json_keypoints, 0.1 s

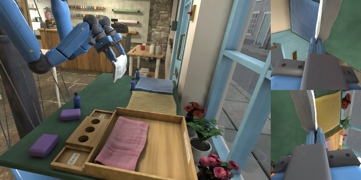R 464 45 984, 55 0 -83, 83 -1 55, 9. L 467 243 984, 55 -1 -84, -84 1 -55, 5. Base. Camera 704 -777 1189, -12 91 -40, 99 16 6
{"right": {"points": [397.3, 45.5, 1083.8, 451.7, 45.0, 975.9, 476.0, 44.9, 992.1]}, "left": {"points": [400.8, 244.0, 1084.5, 456.4, 243.4, 977.4, 477.0, 243.0, 991.0]}, "base": [0.0, 0.0, 0.000]}

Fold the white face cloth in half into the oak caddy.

{"right": {"points": [397.9, 41.4, 1084.0, 454.1, 40.5, 977.1, 476.7, 40.4, 992.4]}, "left": {"points": [401.7, 240.1, 1084.1, 458.2, 238.9, 977.5, 478.6, 238.5, 991.2]}, "base": [0.0, -0.1, 0.000]}
